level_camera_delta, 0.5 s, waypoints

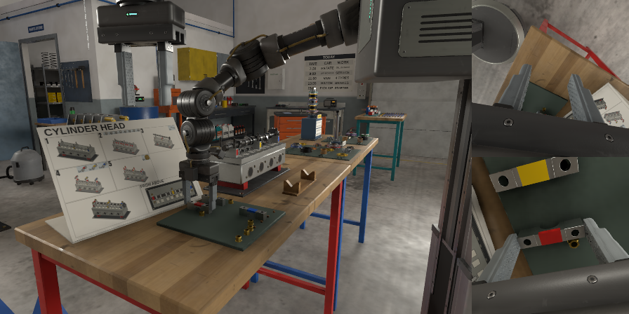R -107 318 850, -1 100 0, 86 0 -52, 81. L -129 8 453, 0 100 -1, -97 0 23, 48. Base. Camera 343, 0 21 98, 100 0 0

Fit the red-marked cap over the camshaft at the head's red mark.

R501477503500500500489 L500500500 B500500500
